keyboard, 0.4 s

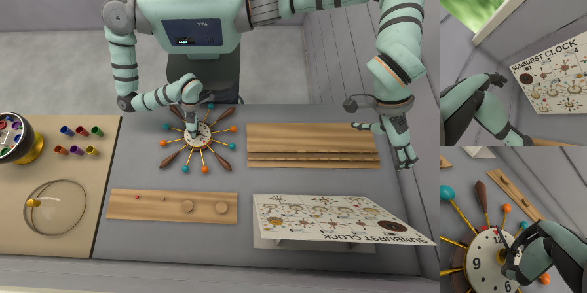R -149 824 379, 0 100 0, -16 0 -99, 4, tips 14 27 90, 15 49 92, 5 38 53. L 340 518 188, 0 100 0, -57 0 82, 81, tips 13 28 92, 18 -107 92, 4 -108 93. Base. Camera 1619, -6 93 36, 100 6 0

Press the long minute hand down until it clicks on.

R> a1 f1 w1 e4 x4
